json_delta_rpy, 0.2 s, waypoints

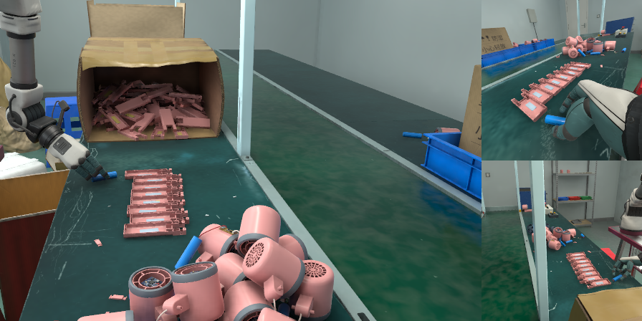R 596 259 22, 61 23 -75, 36 -93 0, 19, tips 15 23 125, 15 70 126, 6 43 74, -10 40 67. Camera 685 -912 457, 22 92 -33, 97 -23 3

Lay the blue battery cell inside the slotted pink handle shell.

{"arm": {"position": {"x": -0.1, "y": -0.7, "z": -5.2}, "rotation": {"roll": 0.5, "pitch": 0.2, "yaw": 0.5}, "grip": 0.17, "thumb": {"thumb_x": 0.0, "thumb_y": 1.4, "thumb_z": 0.0}, "index": {"index_x": 0.0, "index_y": -1.4, "index_z": 0.0}, "middle": {"middle_x": -0.1, "middle_y": 0.1, "middle_z": 0.1}, "ring": {"ring_x": 0.0, "ring_y": 0.0, "ring_z": -1.5}}}
